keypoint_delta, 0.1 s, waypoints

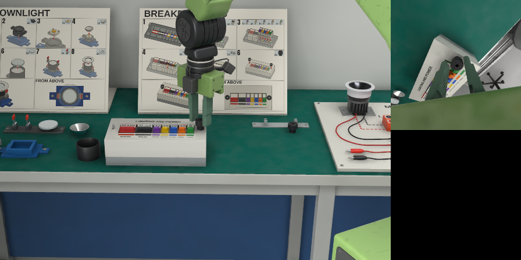R 11 664 1435, 0 100 0, 72 0 -70, 33. Base. Camera 744, 0 43 90, 100 0 0

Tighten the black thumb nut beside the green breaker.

R499500500487500476514500523 B500500500
